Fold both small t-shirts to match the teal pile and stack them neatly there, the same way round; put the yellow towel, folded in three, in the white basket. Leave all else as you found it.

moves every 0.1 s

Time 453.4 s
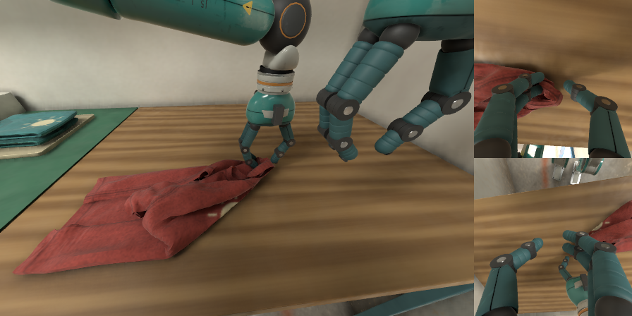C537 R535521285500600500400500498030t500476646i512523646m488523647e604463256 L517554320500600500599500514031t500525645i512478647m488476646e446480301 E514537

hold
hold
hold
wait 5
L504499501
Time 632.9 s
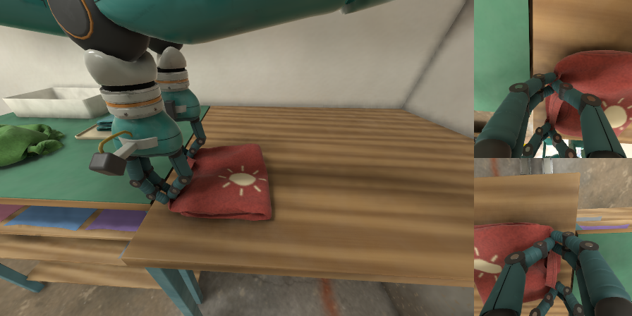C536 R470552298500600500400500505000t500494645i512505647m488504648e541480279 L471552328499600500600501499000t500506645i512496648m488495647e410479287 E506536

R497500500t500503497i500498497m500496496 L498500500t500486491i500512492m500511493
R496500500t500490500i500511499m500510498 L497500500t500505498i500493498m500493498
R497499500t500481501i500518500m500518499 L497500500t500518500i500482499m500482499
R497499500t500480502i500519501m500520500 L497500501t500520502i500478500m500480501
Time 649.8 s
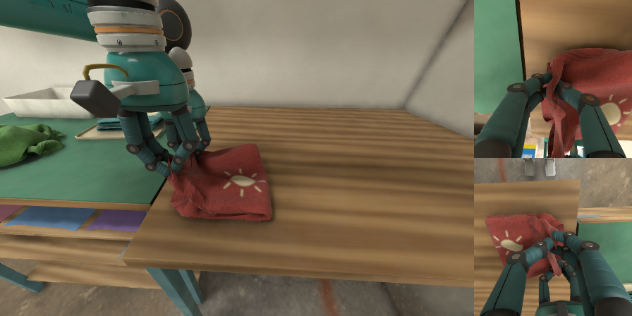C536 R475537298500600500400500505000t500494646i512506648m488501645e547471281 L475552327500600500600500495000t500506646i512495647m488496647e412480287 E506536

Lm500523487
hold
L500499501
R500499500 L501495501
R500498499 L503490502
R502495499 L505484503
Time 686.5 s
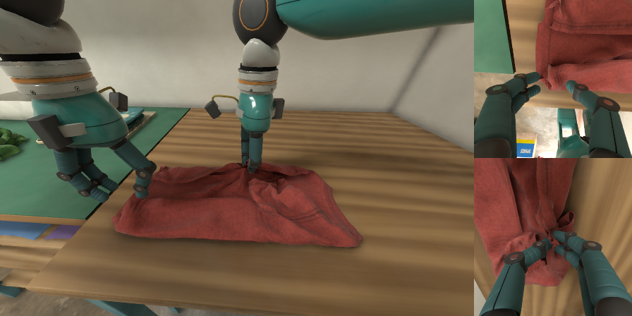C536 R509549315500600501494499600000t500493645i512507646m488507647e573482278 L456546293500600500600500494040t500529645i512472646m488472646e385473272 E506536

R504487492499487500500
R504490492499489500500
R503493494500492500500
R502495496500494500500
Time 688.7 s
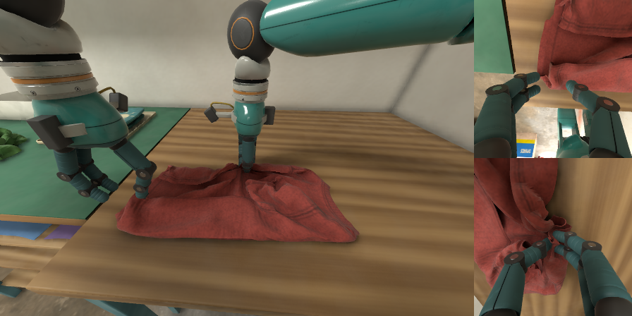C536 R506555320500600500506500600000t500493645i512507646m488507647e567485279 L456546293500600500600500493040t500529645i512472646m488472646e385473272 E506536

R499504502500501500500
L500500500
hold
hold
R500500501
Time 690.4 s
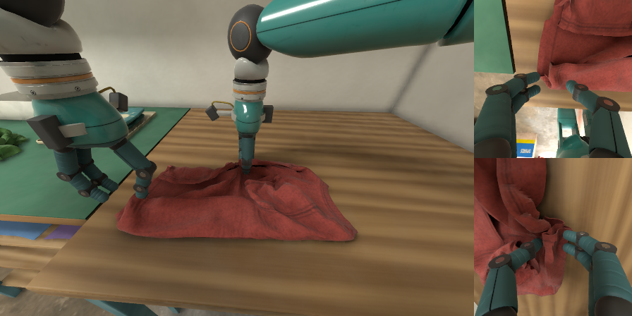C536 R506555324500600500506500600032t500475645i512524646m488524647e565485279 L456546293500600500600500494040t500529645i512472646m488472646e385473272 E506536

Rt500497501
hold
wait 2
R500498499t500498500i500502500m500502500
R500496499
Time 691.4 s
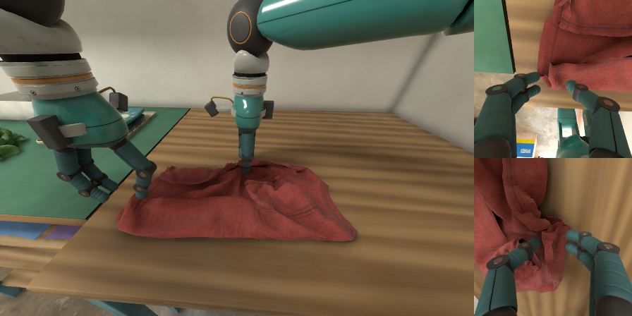C536 R506553323500600500506500600039t500471645i512528646m488528646e565483279 L456546293500600500600500494040t500529645i512472646m488472646e385473272 E506536

hold
R500498500
hold
hold
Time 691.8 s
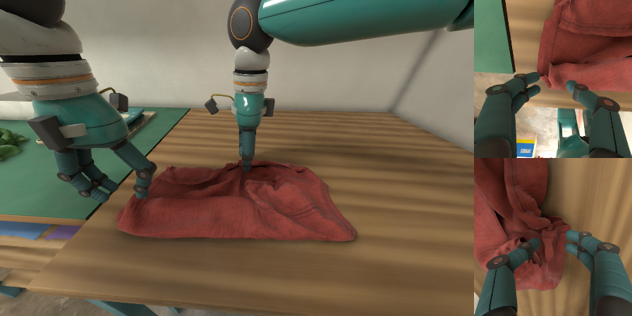C536 R506552323500600500506500600039t500471645i512528646m488528646e566483279 L456546293500600500600500494040t500529645i512472646m488472646e385473272 E506536

Rt500504500i500496500m500496500
Rt500505500
Rt500505500i500496500m500495500
Rt500505500i500496500m500496500
Rt500505500i500496500m500496500
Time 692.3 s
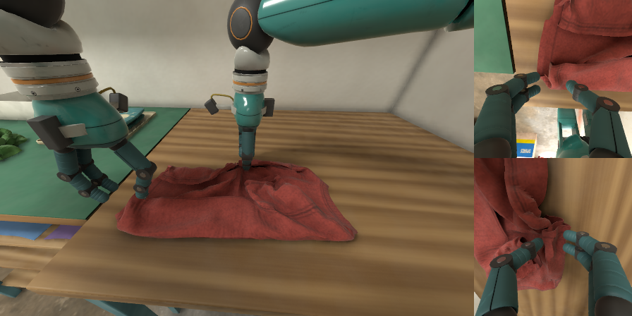C536 R506552323500600500506500600030t500477645i512523646m488523646e566483279 L456546293500600500600500494040t500529645i512472646m488472646e385473272 E506536

Rt500505500i500496500m500496500
Rt500505500i500496500m500496500
Rt500505500i500496500m500496500
Rt500505500i500496500m500496500
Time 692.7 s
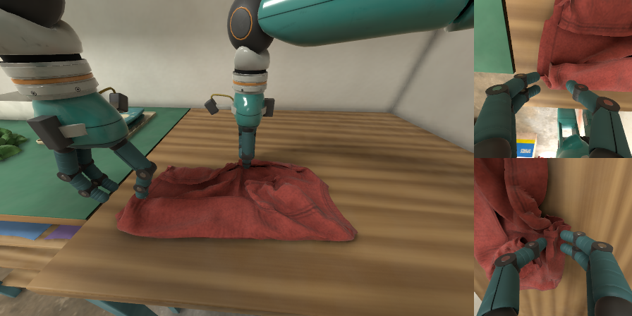C536 R506552323500600500506500600019t500483645i512519646m488518646e566483279 L456546293500600500600500494040t500529645i512472646m488472646e385473272 E506536

Rt500505500i500496500m500496500
Rt500505500i500496500m500496500
Rt500505500i500496500m500496500
Rt500505500i500496500m500496500
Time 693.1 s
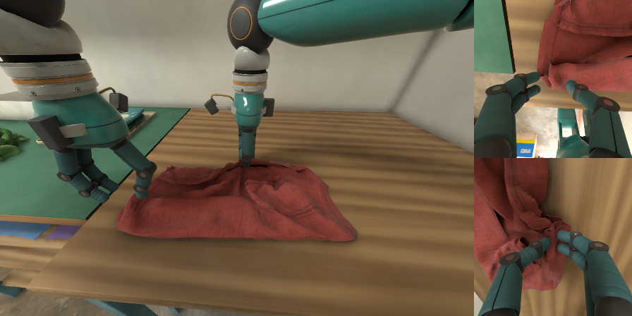C536 R506552323500600500506500600009t500488645i512514646m488514646e566483279 L456546293500600500600500494040t500529645i512472646m488472646e385473272 E506536

Rt500505500i500496500m500495500
Rt500505500i500496500
Rt500505500i500495500m500495500
Rt500505500i500495500m500495500
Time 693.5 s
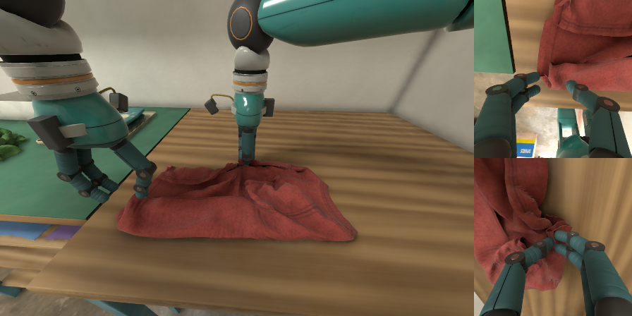C536 R506552323500600500506500600000t500494646i512510646m488509646e566483279 L456546293500600500600500494040t500529645i512472646m488472646e385473272 E506536

Rt500505500i500495500m500495500
Ri500495500m500494500
Rt500502499i500494499m500493499
Ri500492499m500492499
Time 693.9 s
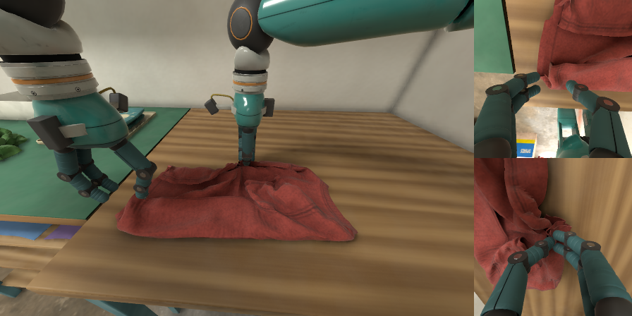C536 R506552323500600500506500600000t500494647i512507648m488507648e566483279 L456546293500600500600500494040t500529645i512472646m488472646e385473272 E506536

Rt500504498i500497498m500496498
Rt500515493i500490495m500490495
Rt500525486i500483491m500482490
Rt500531480i500477487m500476486
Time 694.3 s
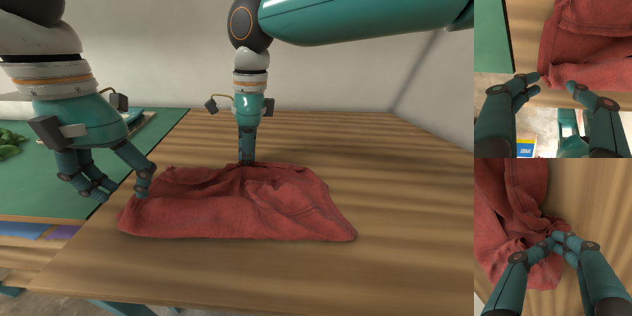C536 R506552323500600500506500600000t500497646i512506647m488505647e566483279 L456546293500600500600500494040t500529645i512472646m488472646e385473272 E506536

Rt500529481m500477487
Ri500478488
hold
hold
R500499499
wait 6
R500499500
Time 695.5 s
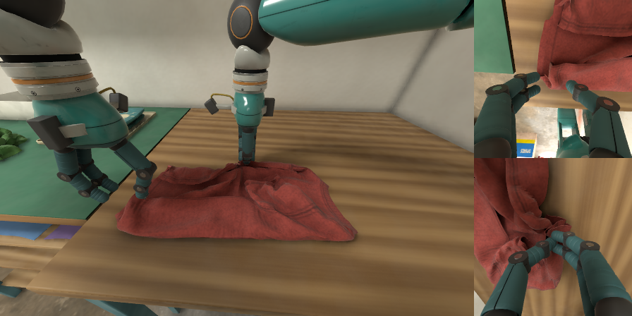C536 R506552323500600500506500600000t500497646i512506647m488504647e566483279 L456546293500600500600500494040t500529645i512472646m488472646e385473272 E506536

hold
hold
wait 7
R500499499500499500500
R501496498500498500500
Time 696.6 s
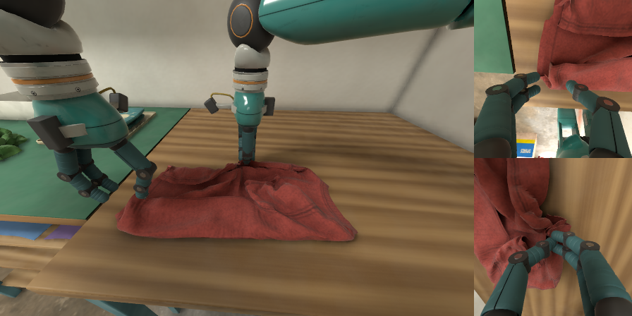C536 R506551323500600500505500600000t500497646i512506647m488504647e566483279 L456546293500600500600500494040t500529645i512472646m488472646e385473272 E506536

R501493497500497500500
R502492496500496500500
R502491496500495500500
R503489495500495500500
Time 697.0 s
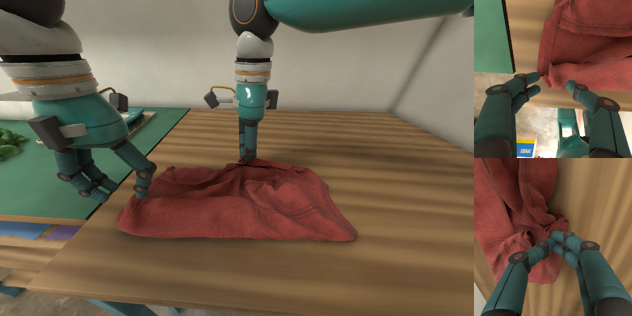C536 R507547321500600500499500600000t500497646i512506647m488504647e568481279 L456546293500600500600500494040t500529645i512472646m488472646e385473272 E506536

R503489495500495500500
R502491495500496500500
R501493497499497500500
R501495498499497500500
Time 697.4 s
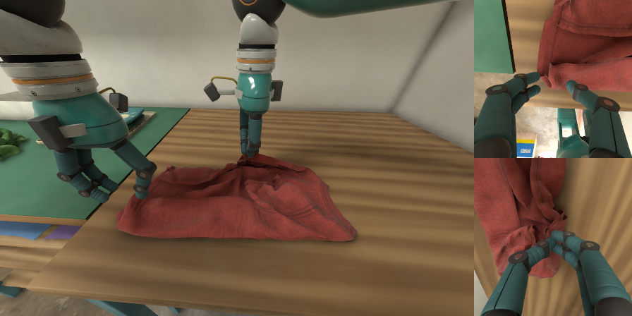C536 R508544319500600500493500600000t500497646i512505647m488504647e571479279 L456546293500600500600500494040t500529645i512472646m488472646e385473272 E506536

hold
hold
hold
R501497500500499500500
R502494500500498500500
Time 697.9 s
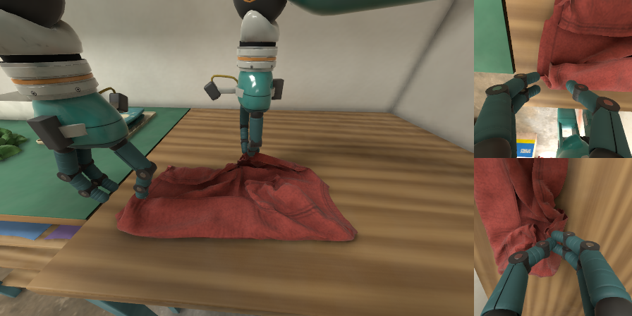C536 R508543319500600500492500600000t500497646i512505647m488504647e571479279 L456546293500600500600500494040t500529645i512472646m488472646e385473272 E506536

R504491500500496500500
R505490500500495500500
R507487500501494500500
R509486499500492500500
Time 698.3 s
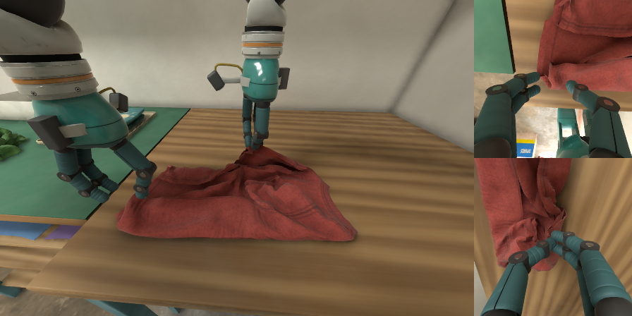C536 R510538319500600500485500599000t500497646i512505647m488504647e574476279 L456546293500600500600500494040t500529645i512472646m488472646e385473272 E506536

R510486499500491500500
R510488499500491500500
R510488497500491500500
R510489495500491500500
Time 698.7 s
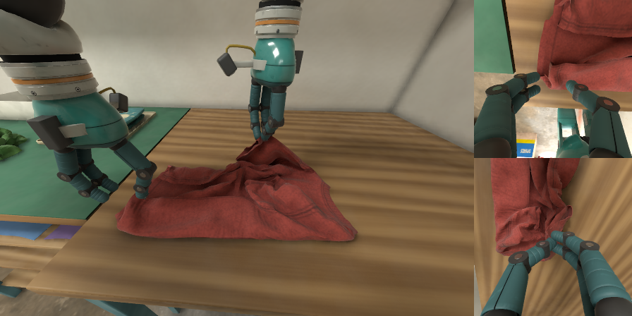C536 R515533318500600500472500596000t500498646i512505647m488504647e578473279 L456546293500600500600500494040t500529645i512472646m488472646e385473272 E506536

R509490493500491499500
R508492493499492499500
R507495494499494500500
R505497496500496500500
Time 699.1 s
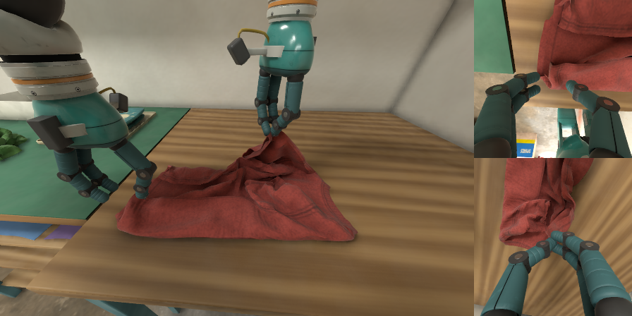C536 R518529316500600500461500592000t500498645i512505647m488504647e582471278 L456546293500600500600500494040t500529645i512472646m488472646e385473272 E506536

R502498498500498500500e504495499
R501499499500499500500
R500500500
hold
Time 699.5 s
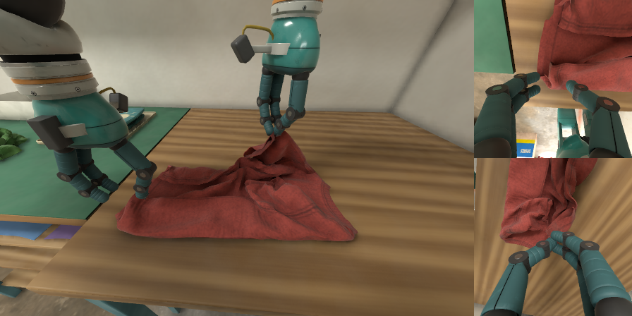C536 R519529315500600500459500591000t500498645i512505647m488504647e583470277 L456546293500600500600500494040t500529645i512472646m488472646e385473272 E506536

hold
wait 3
R501500501 L505500500
R501500503 L511500500e508500507
R502500505 L517500500e513501511
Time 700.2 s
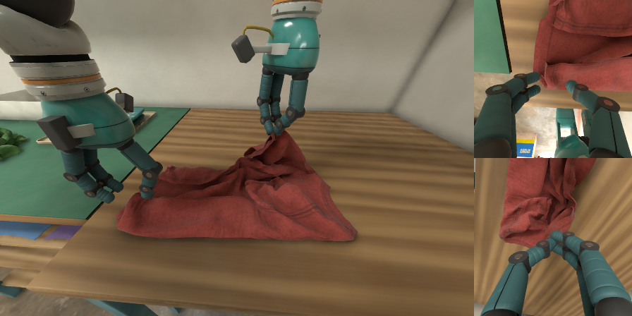C536 R519529316500600500459500591000t500498645i512505647m488504647e583470277 L459546293500600500600500493040t500529645i512472646m488472646e387473273 E506536

R502500505 L521500500
R502501507 L525502500
R503500508 L528501501
R503500509 L528502501
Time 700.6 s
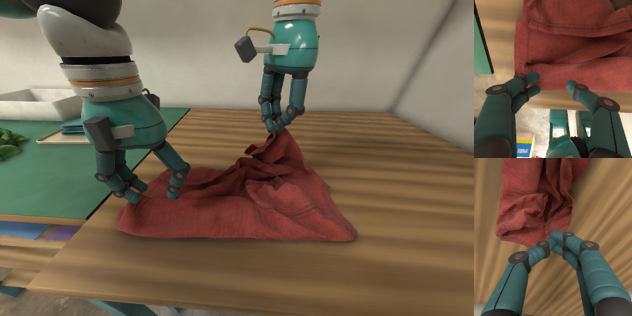C536 R520529319500600500459500591000t500498645i512505647m488504647e582470278 L470547293500600500600500493040t500529645i512472646m488472646e395476279 E506536

R503500509 L526502500
R502500509 L524503500
R502500508 L523504501
R502500508 L523509500
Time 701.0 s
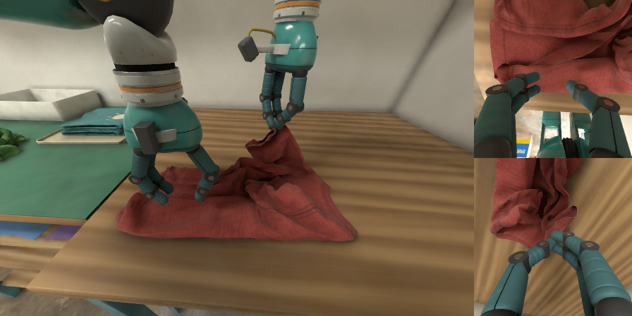C536 R521529323500600500459500591000t500498645i512505647m488504647e581470278 L480548293500600500600500494040t500529645i512472646m488472646e405479284 E506536

R503501508 L521514500
R502502508 L515517501
R502503509 L508517500
R501503509 L502515500
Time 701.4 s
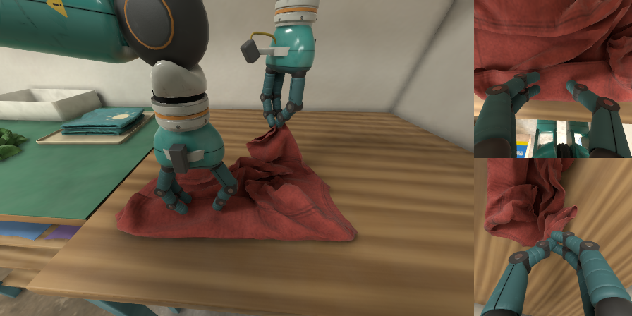C536 R522530326500600500459500591000t500498645i512505647m488504647e580470278 L486555293500600500600500494040t500529645i512472646m488472646e412484286 E506536

R501503507 L500511500
R501502504 L500506500
hold
hold
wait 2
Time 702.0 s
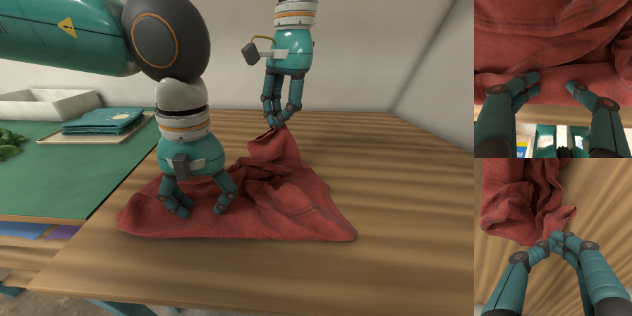C536 R522531328500600500459500591000t500498645i512505647m488504647e579471279 L486557293500600500600500494040t500529645i512472646m488472646e412486286 E506536

R500501503501500500500
R501502506502500500500
R501504510503500500500
R501505513503500500500
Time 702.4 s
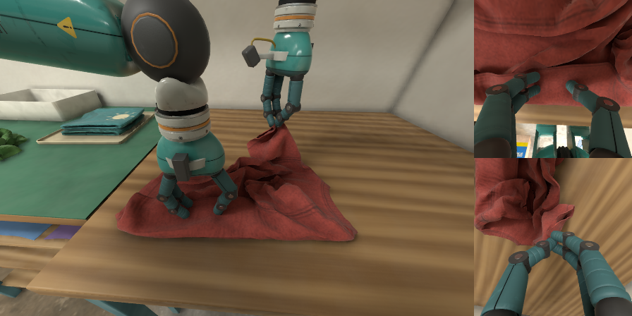C536 R523532330500600502459498591000t500498645i512505647m488504647e578471279 L486557293500600500600500494040t500529645i512472646m488472646e412486286 E506536

R501507515504500500500
R502509517506500500500
R502510517506500500500
R503510516505500499500
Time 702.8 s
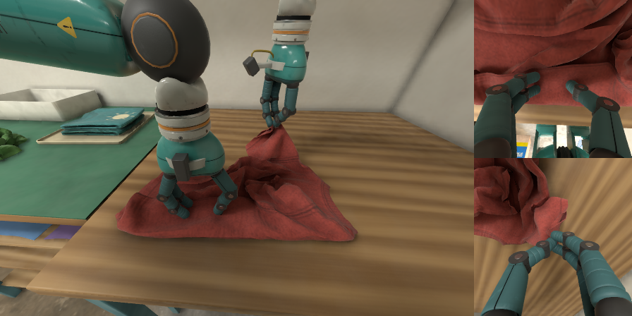C536 R523535337500600509459492591000t500498645i512505647m488504647e576473279 L486557293500600500600500494040t500529645i512472646m488472646e412486286 E506536

R502511516505500499500
R502512516506500500500
R502513515506499500500
R502513514506500500500
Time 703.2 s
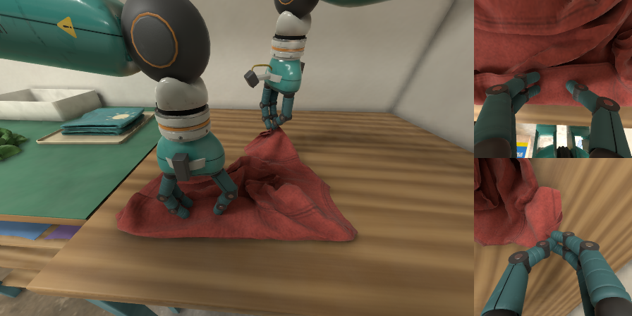C536 R524540344501599517459485590000t500498645i512505647m488504647e574476279 L486557293500600500600500494040t500529645i512472646m488472646e412486286 E506536

R501512512505500500500
R501511510504500500500
R501509508504500499500
R501506505
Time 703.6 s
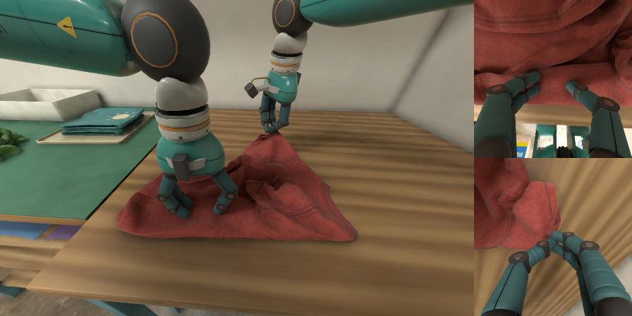C536 R525545349501597523459480589000t500498645i512505647m488504647e572478279 L486557293500600500600500494040t500529645i512472646m488472646e412486286 E506536

R500503503
R500501501
hold
hold
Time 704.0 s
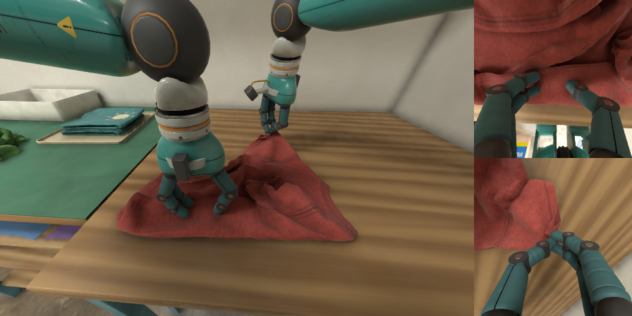C536 R525546349502597524459479589000t500498645i512505647m488504647e572479279 L486557293500600500600500494040t500529645i512472646m488472646e412486286 E506536

L499495500t500492500i500508500m500505500
L499490501t500490500i500510500
L498485503t500495500i500505500
L496483504t500496500i500505500m500505500
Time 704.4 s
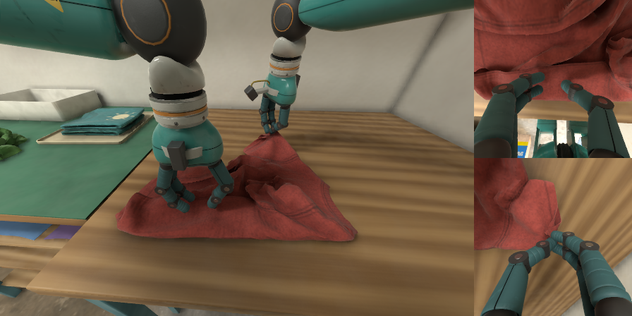C536 R525546349502597524459479589000t500498645i512505647m488504647e572479279 L485553294500600500600500494027t500522645i512479646m488477646e411483286 E506536

L494486506t500498500m500505500
L492491508
L488494511t500491497i500507498m500506498
L486495514t500499500i500501500m500501500
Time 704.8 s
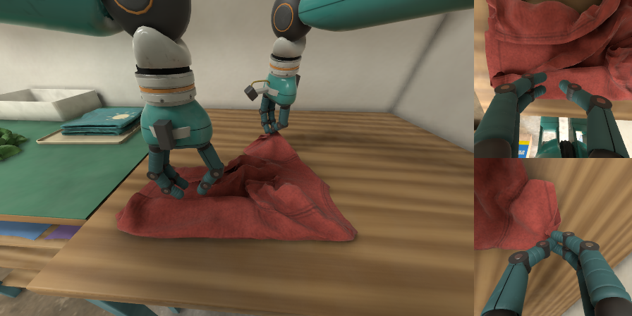C536 R525546349502597524459479589000t500498645i512505647m488504647e572479279 L481549298500600500600500494016t500516644i512484646m488483646e408480285 E506536

L483496518
L481497520m500499501
L478498523
L477499525
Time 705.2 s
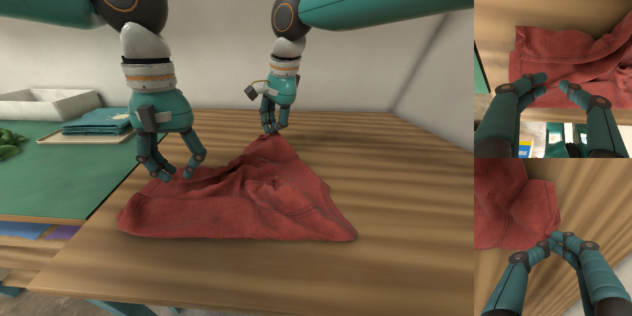C536 R525546349502597524459479589000t500498645i512505647m488504647e572479279 L472547307500600500600500494019t500518645i512483646m488482646e403478283 E506536

L478499524
L480499522
L484499517
L488500513
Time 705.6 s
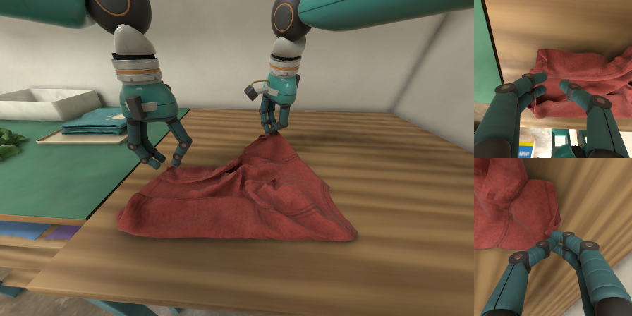C536 R525546349502597524459479589000t500498645i512505647m488504647e572479279 L464547315500600500600500494019t500519645i512483646m488482646e399476281 E506536

L494500507
hold
L500500500
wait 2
L501502501
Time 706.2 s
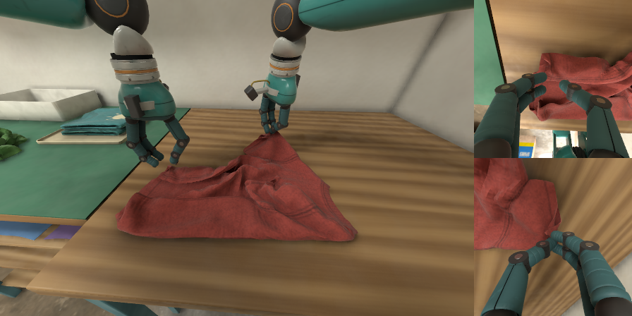C536 R525546349502597524459479589000t500498645i512505647m488504647e572479279 L463547317500600500600500494019t500519645i512483646m488482646e398476281 E506536

L503504502
L505507504
L505510505
L504513504
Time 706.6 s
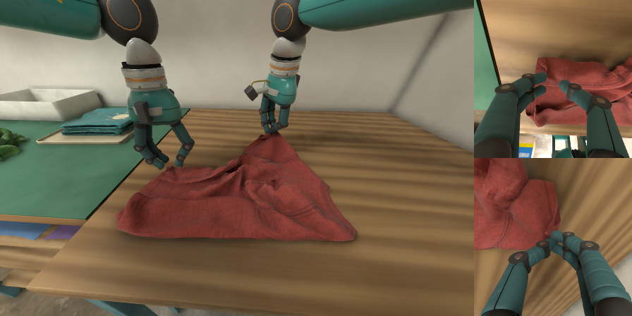C536 R525546349502597524459479589000t500498645i512505647m488504647e572479279 L465551318500600500600500493019t500519645i512483646m488482646e401478282 E506536

L504514503
L502514502
L501512500
L500510499
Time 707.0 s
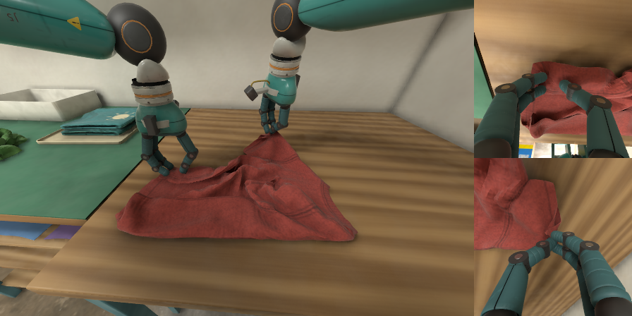C536 R525546349502597524459479589000t500498645i512505647m488504647e572479279 L466556319500600500600500493019t500519645i512483646m488482646e402481283 E506536

L500507500
hold
Li500499500
Lt500501500
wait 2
L498501500
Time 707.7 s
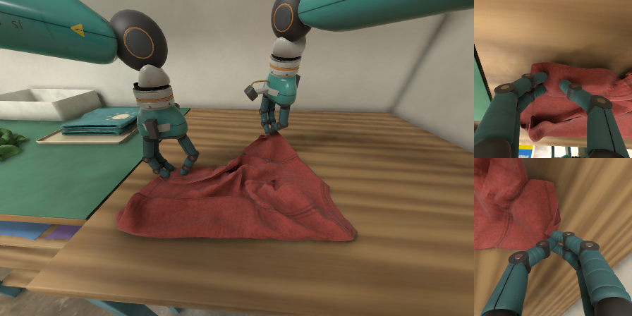C536 R525546349502597524459479589000t500498645i512505647m488504647e572479279 L466557319500600500600500494020t500519645i512483646m488482646e403482283 E506536

R501501501 L497501500i500498501
R502502501 L495501501
R503503501 L494501501
R504504502 L492501501
